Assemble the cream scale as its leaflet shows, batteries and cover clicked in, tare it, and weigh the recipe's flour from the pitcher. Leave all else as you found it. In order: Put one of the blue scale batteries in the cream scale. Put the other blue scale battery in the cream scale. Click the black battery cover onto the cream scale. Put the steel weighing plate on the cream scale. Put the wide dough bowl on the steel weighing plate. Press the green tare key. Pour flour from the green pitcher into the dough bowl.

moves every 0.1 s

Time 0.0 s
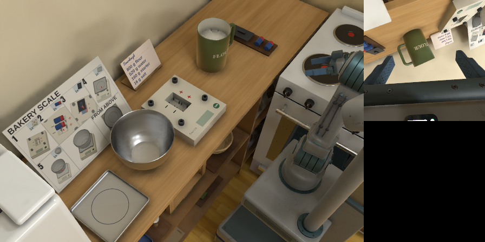C555 R622749487416548526455466417110e623677412

R500500500500500500460
R499501503501498499460
R497504509503495496460
R495508518505491493472
R493511526508487490500
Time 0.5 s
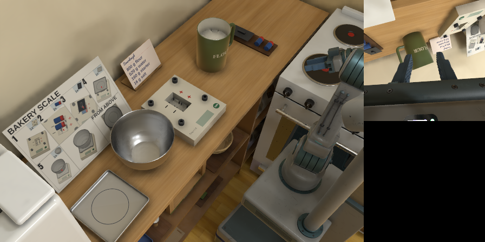C555 R621751492418553521461474412042e624678415

R491513532510483487500
R490515537512481485500
R489517539512480484500
R490517540512479484500
R490517540512479484500
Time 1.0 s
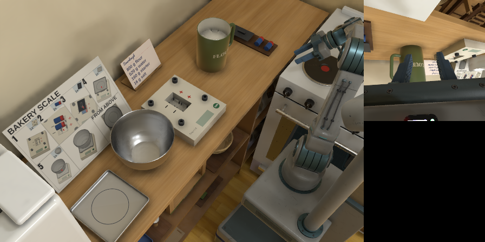C555 R616760511430571506492501400042e627681431

R490516541513480484500
R490516541513480484500
R491516540513480484500
R492516540512480484500
R492515539512480484500
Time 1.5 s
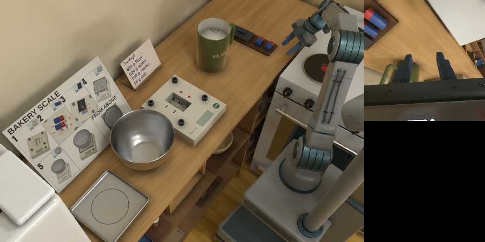C555 R611767531449586501528518406042e626688448

R491515541512480484500
R491515544513480484500
R491516544513479484500
R492516542513479484500
R493518537511482486500
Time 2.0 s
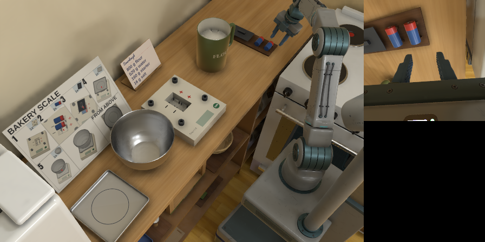C555 R606776555476597508569523432042e620697463

R494522530509487489500
R496523520505492493500
R498521509
R500514502501500499500
hold
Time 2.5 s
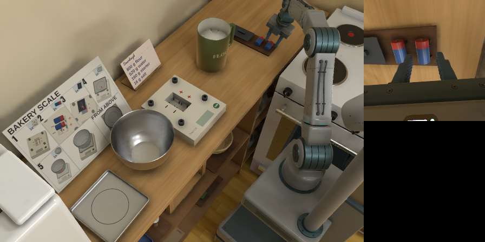C555 R604786562484598512578520440042e617703470

hold
R500500500
R500500500500500500493
R499503501
R498507503500499500500
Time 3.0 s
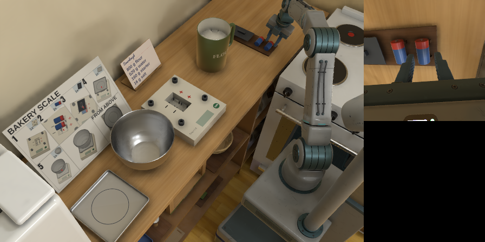C555 R604786562484598513577521440035e617703470

R498512505
R497514504500499500500
R497515503
R497513502e503505505
R498509501
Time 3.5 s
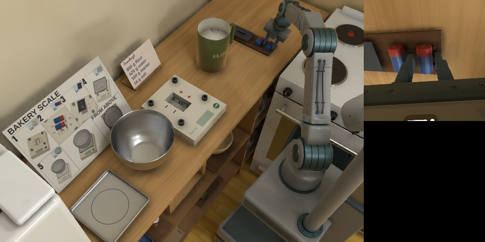C555 R602794564484598512578520441035e617706473

R500504500
hold
R500500500500500500465
hold
hold
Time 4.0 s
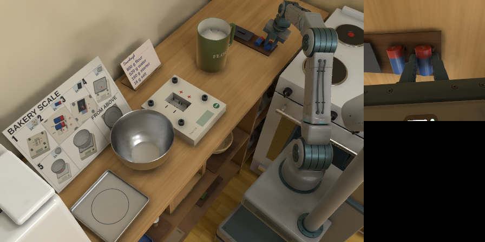C555 R602794564484598512578520441025e617707474

hold
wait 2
R500491500
R500482499
R496469493502500500500
R491464485503500500500
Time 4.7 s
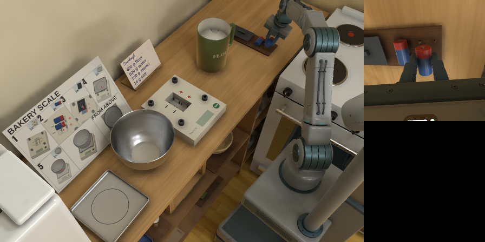C555 R601786562484598514578522441025e617704471

R483467471506501500500
R477477461509502500500
R473483455511502499500
R473485454511501499500
R472486455510501499500
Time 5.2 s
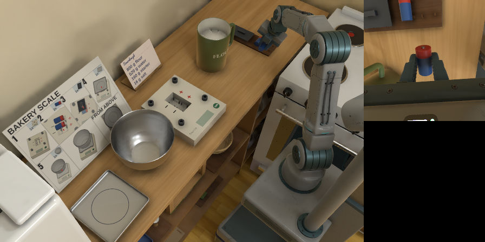C555 R589774541485594531577531444025e612686446

R472487456510502500500
R469488457508501500500
R467490457506501500500
R464493458502500502500
R461495458498499503500
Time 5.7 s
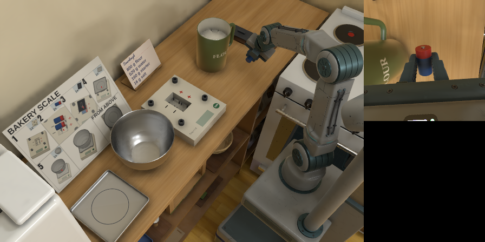C555 R571769519484590541576538447025e610678422

R460498459495498504500
R458499460495498504500
R457500461495499504500
R456500461495499504500
R455500463495498504500
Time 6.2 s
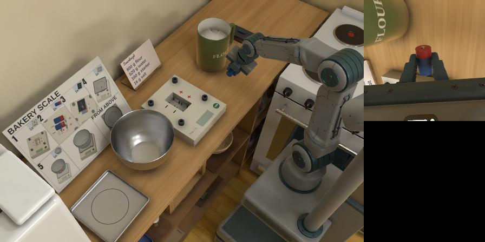C555 R549769498477592533574538445025e610677414

R454500464495498504500
R453502467493499500500
R453503469492499496500
R453504471490499493500
R452504473489500491500
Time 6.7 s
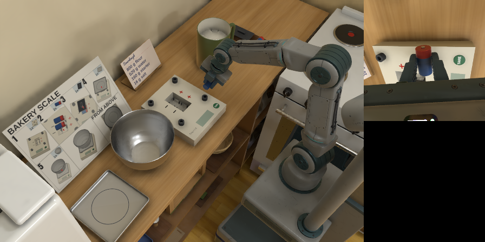C555 R524770481481596519577526442025e602679420

R451504475489500489500
R451505477489500489500e458520534
R455508478490500490500
R462511482491500491500
R475514488494500495500
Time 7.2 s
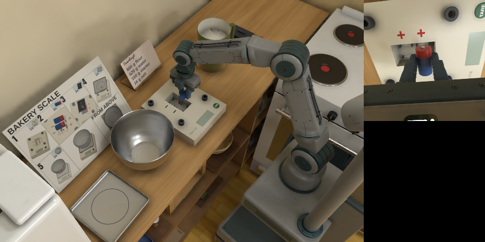C555 R501775469500600501579501439025e581689435

R489515495
R498509500
R500503500
R500500500
hold
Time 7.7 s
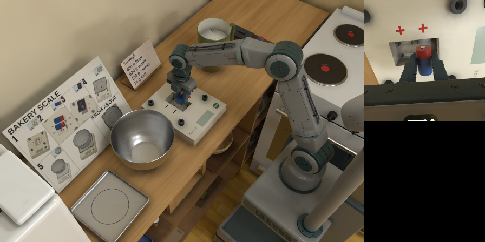C555 R500778469500600500579500439025e578691437

R501501500
R501506500
R501512499500499500500
R500517498
R500518498
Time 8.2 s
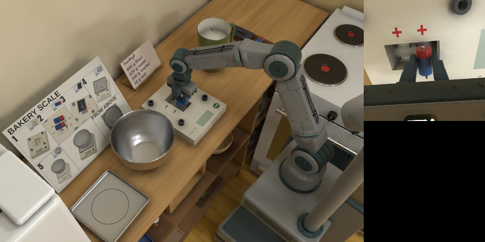C555 R500784468500600500580500440025e577692438

R500517499
R501516500
R500513500
R500510500
R500509500
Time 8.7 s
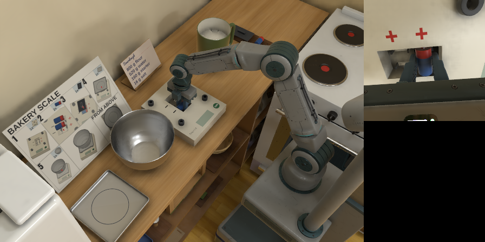C555 R500790468500600500580500440025e575694439

R500511500
R500509500
hold
hold
R500502500
R500501500500500499510
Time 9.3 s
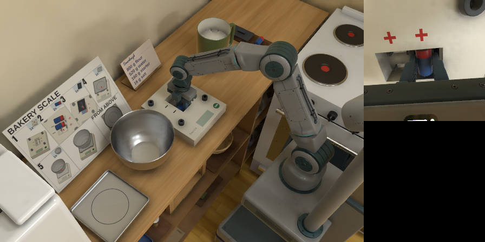C555 R500791468500600500580500440025e575694439

R500500500500500499505
hold
hold
R501498500
R501492500
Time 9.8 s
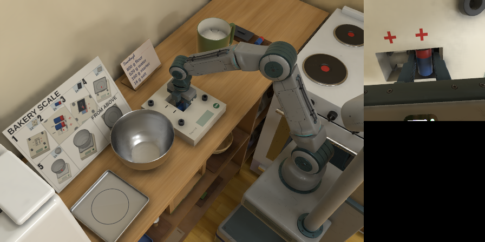C555 R500791468500600500580500440030e574694439

R501482500
R501468501
R505460503501500501512
R521467511505500505500
R537479521509500509500
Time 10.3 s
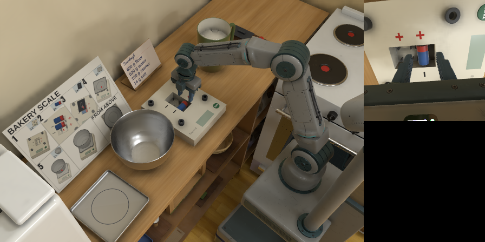C555 R506776471496600505580506440042e582689434

R547488526511500511500
R548491528511500511500
R548493530511500511500
R547493532511500511500
R546494534510500507500
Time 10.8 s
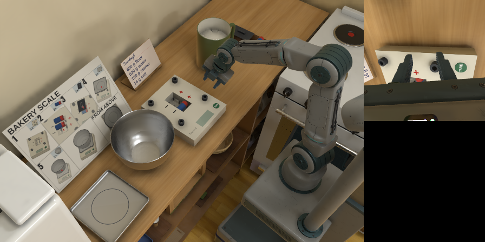C555 R531771487476594525575534444042e603679420

R545495536508501503500
R544497539506501500500
R544499540505502498500
R543499542505502496500
R541500543506502496500
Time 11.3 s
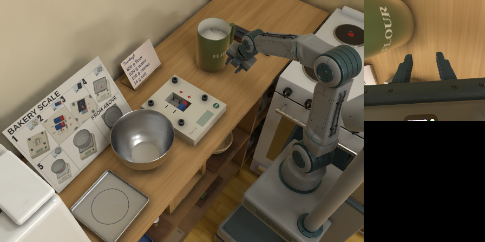C555 R554770508479591535575538446042e608678419

R540500544506501496500
R539500545505501497500
R537501546504501497500e503505525
R535503547502501497500e504507531
R533505547497501498500e504511539
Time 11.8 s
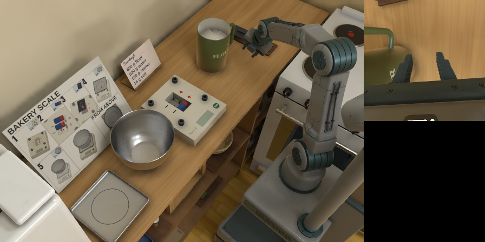C555 R573771532484590541576537447042e610681430

R530506547492499499500
R528507548489498500500
R526507548489499500500
R525508549489499500500
R523509548489498500500
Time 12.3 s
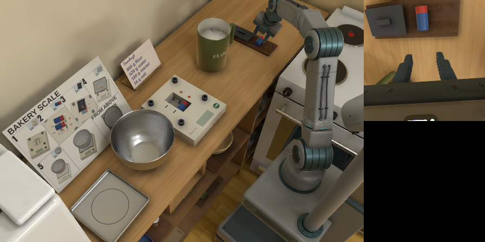C555 R588774558484596522578526443042e612693457

R521515544490498500500
R518520537492499500500
R510521523
R503519510
R499510501
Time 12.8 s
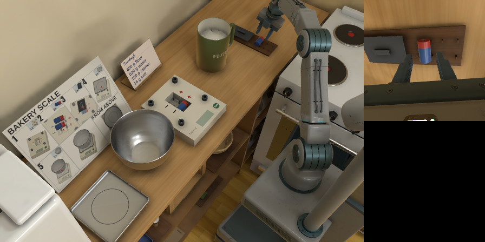C555 R594784571484598513578521442042e614710477

R499504500500500500500
hold
R500500500
R500500499500500500493
R499505500
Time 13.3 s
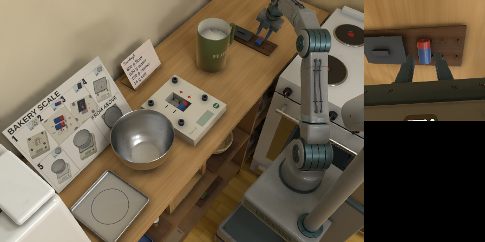C555 R594785571483598512578521442035e614711477

R498512501
R497517502
R497518502
R497516502
R497514502
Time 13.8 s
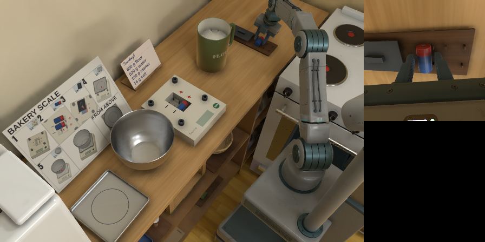C555 R592793572483598512578520441035e613713479

R498508501
hold
R500500500501500500465
hold
hold
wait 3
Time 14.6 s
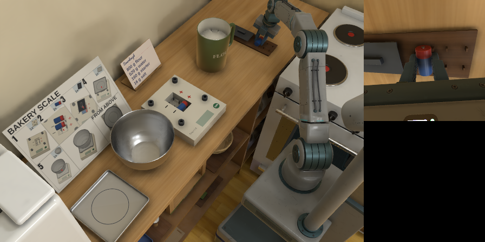C555 R592794572483598513578521442025e613714480

R500492500
R500482498
R498469492501500500500
R495463483502501500500
R491469468505501500500e502461462
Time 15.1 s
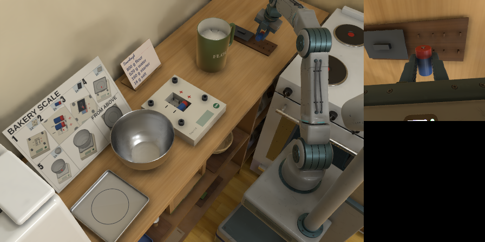C555 R590782567484597515578522441025e613707474

R488479455508501500500
R487485449509501500500
R485486448508501500500
R486488449507502500500
R486488449508502499500
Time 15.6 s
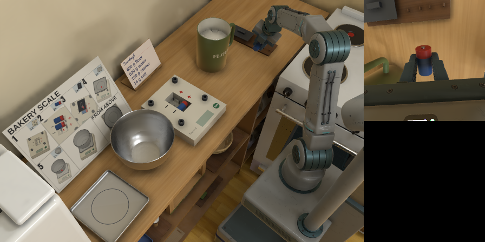C555 R583774541484594531577531444025e612686446

R483488449508502499500
R479489450508501500500
R475491452505500501500
R472493452502500502500
R467495454499499503500
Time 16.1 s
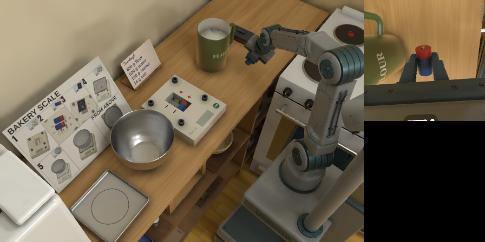C555 R571769515484590540575538446025e611678420

R463497456497498504500
R460499458496498505500
R459500460496498505500
R457500461496498505500
R456501463496498505500
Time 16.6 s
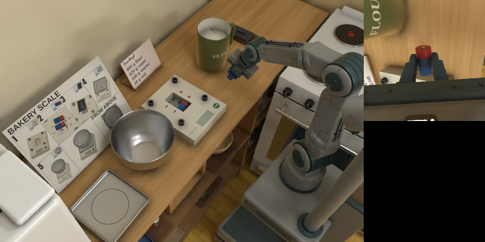C555 R549769493475591534574541446025e612677410

R453501467496498505500
R451502471495498504500
R449504475493499498500
R449505479490500492500
R448505485489500489500
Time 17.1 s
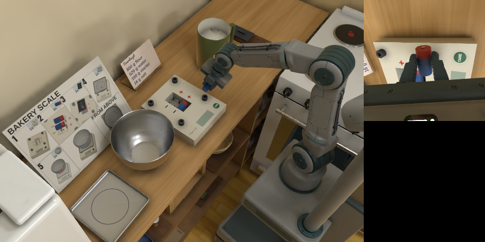C555 R523771479478595521576530443025e604678418

R448506490490500489500
R447507492490500489500e454524545
R447508493490500489500
R452510495491500490500
R459512495492500492500
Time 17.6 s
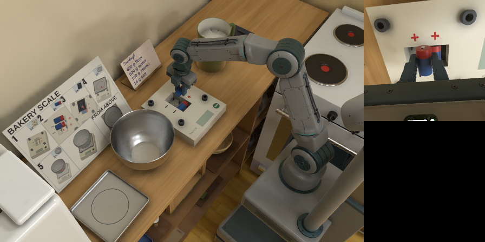C555 R497775475497600503579504439025e580692440

R474515496495500495500
R489516499
R498509500
hold
hold
R500505500
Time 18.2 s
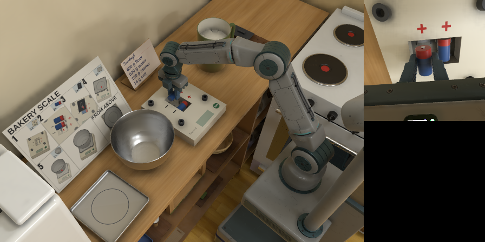C555 R492780475500600500579500439025e571698444

R501511500
R500515501
R501514500
R500514500
R500513500
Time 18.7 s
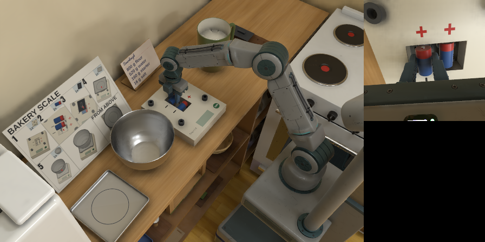C555 R492787475500600500579500439025e570699445

R500512500
R501510500
R500510500
R500511500
hold
